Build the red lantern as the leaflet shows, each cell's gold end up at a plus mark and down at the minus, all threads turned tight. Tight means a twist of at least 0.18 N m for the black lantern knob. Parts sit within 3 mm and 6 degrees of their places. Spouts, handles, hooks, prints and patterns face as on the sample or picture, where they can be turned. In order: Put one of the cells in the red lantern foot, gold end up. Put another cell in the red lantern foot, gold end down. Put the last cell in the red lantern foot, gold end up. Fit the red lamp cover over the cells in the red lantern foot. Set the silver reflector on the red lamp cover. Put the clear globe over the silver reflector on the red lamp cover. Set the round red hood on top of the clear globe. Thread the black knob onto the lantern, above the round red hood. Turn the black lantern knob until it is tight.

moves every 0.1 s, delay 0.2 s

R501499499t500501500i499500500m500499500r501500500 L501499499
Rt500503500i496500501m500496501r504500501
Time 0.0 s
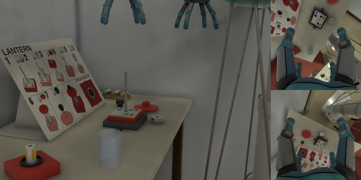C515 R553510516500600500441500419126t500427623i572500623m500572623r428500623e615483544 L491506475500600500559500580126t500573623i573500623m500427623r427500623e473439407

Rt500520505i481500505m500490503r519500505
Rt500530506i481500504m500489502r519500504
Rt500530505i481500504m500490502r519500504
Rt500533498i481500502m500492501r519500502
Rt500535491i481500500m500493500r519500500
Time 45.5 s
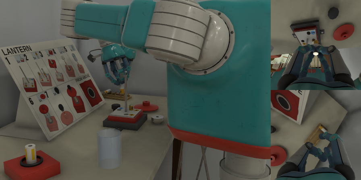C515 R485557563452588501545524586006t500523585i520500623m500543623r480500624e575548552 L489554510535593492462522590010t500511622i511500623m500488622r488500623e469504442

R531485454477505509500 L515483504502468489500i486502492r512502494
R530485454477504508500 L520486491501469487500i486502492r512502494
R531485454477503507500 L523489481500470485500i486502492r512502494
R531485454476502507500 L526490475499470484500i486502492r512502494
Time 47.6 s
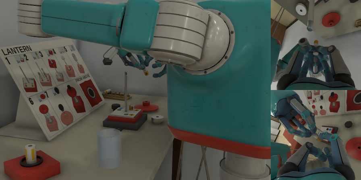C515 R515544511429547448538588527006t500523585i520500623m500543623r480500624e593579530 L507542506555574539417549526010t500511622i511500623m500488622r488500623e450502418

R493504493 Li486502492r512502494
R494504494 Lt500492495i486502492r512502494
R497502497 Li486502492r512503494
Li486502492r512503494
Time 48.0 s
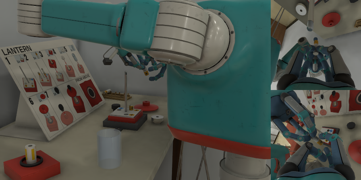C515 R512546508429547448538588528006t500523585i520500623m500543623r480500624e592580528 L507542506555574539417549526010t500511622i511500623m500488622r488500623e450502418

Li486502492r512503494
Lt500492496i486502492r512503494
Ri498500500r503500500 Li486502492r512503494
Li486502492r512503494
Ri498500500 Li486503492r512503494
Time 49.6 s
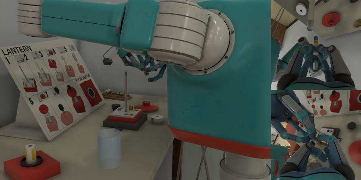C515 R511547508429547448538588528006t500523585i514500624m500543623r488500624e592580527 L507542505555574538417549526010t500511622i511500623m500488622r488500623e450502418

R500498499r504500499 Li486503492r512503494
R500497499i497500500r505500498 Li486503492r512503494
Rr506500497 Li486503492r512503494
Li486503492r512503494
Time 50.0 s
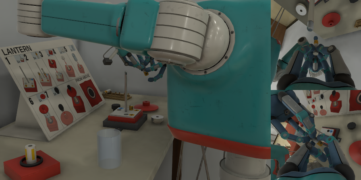C515 R511546508429547448538588528006t500523585i514500625m500543623r489500624e592580528 L507542505555574539417549526010t500511622i511500623m500488622r488500623e450502418

Li486503492r512503494
Ri496500499r506500497 Li486503492r512503494
Ri494500498r503500499 Li486503492m500509495r512503494
Rr505500498 Li486503492r512503494
Li486503492r512503494
Li486503492r512503494
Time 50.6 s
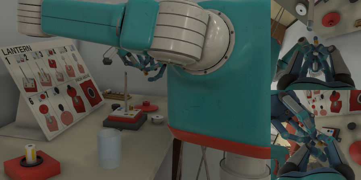C515 R511546508429547448538588528006t500523585i514500625m500543623r489500624e592580528 L507542506555574539417549526010t500511622i511500623m500488622r488500623e450502418

Li486503492r512503494
Li486503492r512503494
Li486503492r512503494
Li486503492r512503494
Li486503492r512503494
Li486503492r512503494
Li486503492r512503494
Li486503492r512503494
Li486503492r512503494
Lt500494497i491502495m500506497r508502496
Lt500499499i498500499m500501499r502500499
Lt500501500i501500500m500499500r499500500
Lt500503500i502500500m500498500r498500500
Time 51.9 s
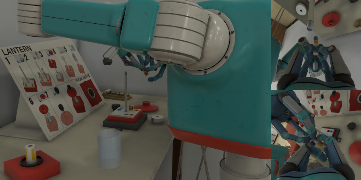C515 R511546508429547448538588528006t500523585i513500625m500543623r489500624e592580528 L507542505555574539417549526011t500511622i512500623m500487622r488500623e450502418

Lt500503500i503500500m500497500r497500500
Lt500506500i507500500m500495500r494500500
Lt500508501i509500500m500493501r492500500
Lm500494501r493500500
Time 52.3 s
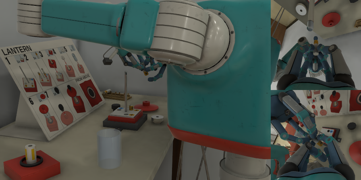C515 R511546508429547448538588528006t500523585i513500625m500543623r489500624e592580528 L507542506555574538417549526018t500515622i515500623m500484622r485500623e450502418

hold
Lt500502500m500497500
hold
Lm500499500r499500500
hold
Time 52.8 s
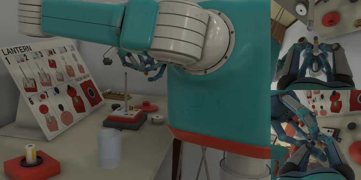C515 R511546508429547448538588528006t500523585i513500625m500543623r489500624e592580528 L507542506555574539417549526031t500522623i523500623m500478623r478500623e450502418

hold
L499496499
L497491497
L495486495
L495484495
L495486496
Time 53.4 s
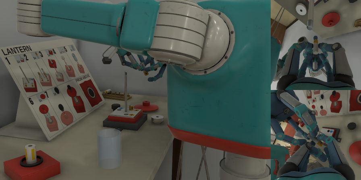C515 R511546508429547448538588528006t500523585i513500625m500543623r489500624e592580528 L506540505555574539417549526032t500523623i523500623m500477623r477500623e450500417

L497492497
hold
hold
L501499499505500494500
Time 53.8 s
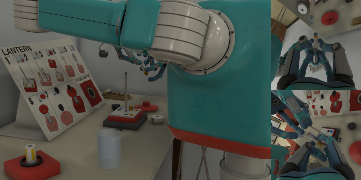C515 R511546508429547448538588528006t500523585i513500625m500543623r489500624e592580528 L504536503555574539417549526032t500523623i523500623m500477623r477500623e449499415

L501499499510500487500
L499499498513499484500
L500498499512499485500
L500499499507500490500
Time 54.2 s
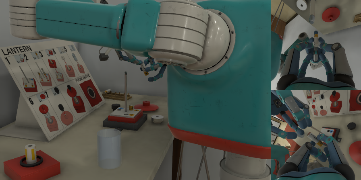C515 R511546508429547448538588528006t500523585i513500625m500543623r489500624e592580528 L504536503563563545423556531032t500523623i523500623m500477623r477500623e446508410

hold
L501498500501500500500
hold
hold
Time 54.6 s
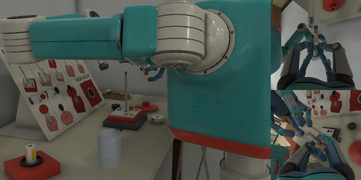C515 R511546508429547448538588528006t500523585i513500625m500543623r489500624e592580528 L504536503570551550430561536032t500523623i523500623m500477623r477500623e445514408

L503506501t500496500i495500500m500504500r504500500
L505512503
L507514504t500495500i494500500m500505500r505500500
L507512504t500495500i494500500m500505500r505500500
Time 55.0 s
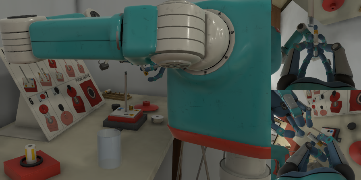C515 R511546508429547448538588528006t500523585i513500625m500543623r489500624e592580528 L505537504570551551429561536028t500521623i521500623m500479623r479500623e446516409

L505508502t500495500i494500500m500505500r505500500
Lt500495500i494500500m500505500r505500500
Lt500495500m500505500r505500500
Lt500501500i500500499m500505500r505500500
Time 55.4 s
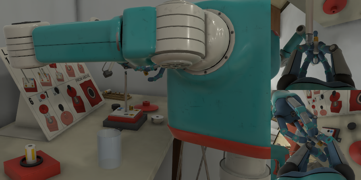C515 R511546508429547448538588528006t500523585i513500625m500543623r489500624e592580528 L507542505570551551429561536017t500515623i515500624m500484623r484500623e446518410

Ri503500500r497500500 Lt500498499i496500498m500502499r502500499
Lt500495497i490500495m500506496r506500496
Lt500490495i486500493m500510494r510500494
Ri503500500r497500500 Lt500492497i489500495m500508496r508500496
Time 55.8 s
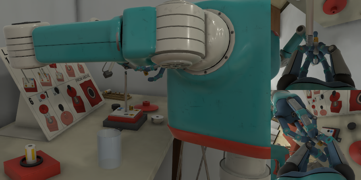C515 R511546508429547448538588528006t500523585i514500625m500543623r488500624e592580528 L507542505570551551429561536014t500514623i514500624m500487623r487500624e446518410

hold
Ri503500500r497500500 Lt500494497
hold
Ri503500500r497500500
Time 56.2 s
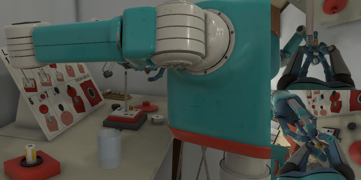C515 R511546508429547448538588528006t500523585i517500625m500543623r485500624e592580528 L507542505570551551429561536011t500513623i512500623m500488622r488500622e447518410

hold
Ri503500500r497500500
hold
Rr497500500
Ri501500499
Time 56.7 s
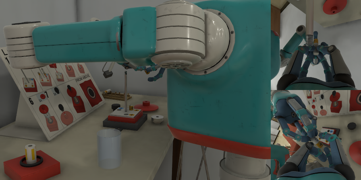C515 R511546508429547448538588528006t500523585i522500625m500543623r481500624e592580528 L507542505570551551429561536011t500513623i512500623m500488622r488500622e447518410

R502498501 L499499499
R509493506i500500499r500500499 L492502495499501501500
R512489513502500500500i499500499 L485501491499502503500
R497491520510500499500i498500499 L482484493500508508500
R476496525519500498500e480477524 L482465498500515513500t500493497i490501495m501506497r507501497
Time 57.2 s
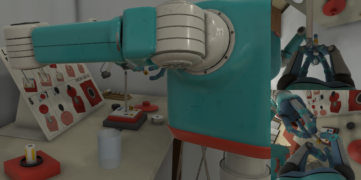C515 R514544511429547448538588529006t500523585i521500624m500543623r480500623e593579530 L503543503569553549429560537011t500513623i512500623m500488622r488500622e446518408

R461501526523500497500 L483454502499519517500i489501495m501507497r508501497
R455506525525500497500 L484454503498520518500t500493496i489501494r508501496
R457509526526499496500 L484468502498522518500i489502495m501507497r508502496
R461512531526499496500 L483488503498524518500i489502495m501507497r508502496
